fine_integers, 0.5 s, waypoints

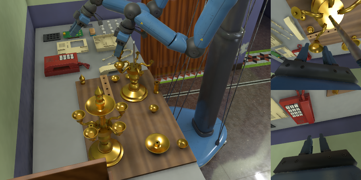R 675 -215 268, 66 0 -75, 0 100 0, 26. L 472 -3 250, 27 -14 -95, 50 86 2, 47. Base. Camera 689 1064 955, -20 -72 -66, -96 27 0
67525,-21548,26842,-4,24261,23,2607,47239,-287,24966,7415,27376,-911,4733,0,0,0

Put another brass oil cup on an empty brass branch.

67548,-21554,26825,-4,24263,25,2608,47237,-302,24662,7432,27450,-916,6332,-3,-2,1
